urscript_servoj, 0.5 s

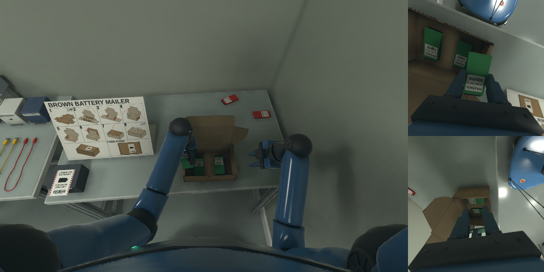R joints 10 -4 122 24 -105 -94, 438 -192 197, 24 36 -90, -96 0 -26, 31. L joints -19 11 94 -1 -103 31, 492 79 124, 4 0 -100, -22 98 -1, 47. Torso joints 824. Base. Head 0 57. Camera 100 0 896, 54 0 -84, 0 -100 0
servoj([0.1809, -0.0737, 2.1276, 0.4220, -1.8363, -1.6448]) # right
rq_move(170) # right
servoj([-0.3273, 0.1995, 1.6376, -0.0156, -1.7958, 0.5440]) # left
rq_move(128) # left
set_torso([0.824])
set_base([0.000, 0.000, 0.0000])
set_head([0.0016, 1.0004])

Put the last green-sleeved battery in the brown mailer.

servoj([0.1787, -0.0744, 2.1291, 0.4214, -1.8360, -1.6429]) # right
servoj([-0.4473, 0.2475, 1.5387, -0.0071, -1.7717, 0.4781]) # left
rq_move(152) # left
set_base([0.000, 0.000, 0.0002])
set_head([0.0029, 1.0002])
